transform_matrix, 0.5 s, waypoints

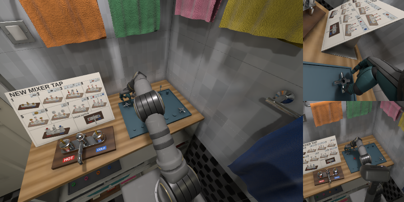R 613 13 63, 0 0 -100, 69 72 0, 21, tips 13 16 104, 13 62 105, 5 37 63. Base. Camera 13 122 623, 65 -32 -69, -45 -90 0
matrix: -0.721 0.693 -0.003 0.613 0.693 0.721 0.000 0.013 0.002 -0.002 -1.000 0.063; gripper: 0.021; thumb: 0.013 0.016 0.104; index: 0.013 0.062 0.105; middle: 0.005 0.037 0.063
base: 0.000 0.000 0.000

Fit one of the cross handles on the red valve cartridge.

matrix: -0.735 0.678 -0.003 0.613 0.678 0.735 -0.001 0.013 0.002 -0.003 -1.000 0.025; thumb: 0.013 0.016 0.105; middle: 0.006 0.037 0.062
